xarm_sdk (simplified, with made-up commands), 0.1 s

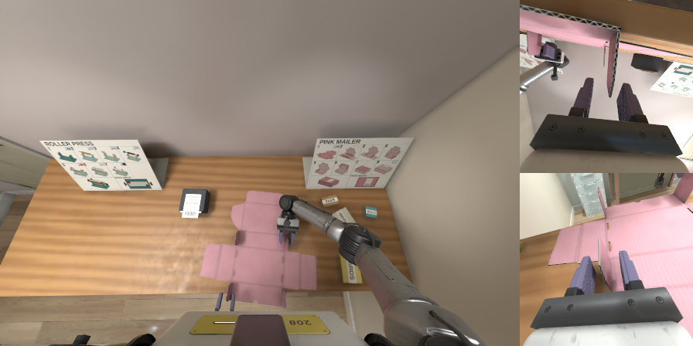R 217 -122 51, -95 10 -30, 10 99 1, 40. L 5 133 76, 95 -10 -30, 10 99 1, 40. Base. Head 0 69. Camera 216 0 908, 36 0 -93, 0 -100 0
right.set_servo_cartesian([216.6, -121.7, 51.1, 178.9, -72.7, 175.2])
right.set_gripper_position(362)
left.set_servo_cartesian([4.7, 132.6, 76.1, 178.9, 72.8, 173.1])
left.set_gripper_position(362)
base.move(0.0, 0.0, 0.0)
head.move(-0.1, 68.7)

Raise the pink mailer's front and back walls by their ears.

right.set_servo_cartesian([212.9, -122.3, 44.6, 180.2, -73.0, 174.0])
left.set_servo_cartesian([12.0, 131.0, 55.4, 179.9, 85.3, 173.9])
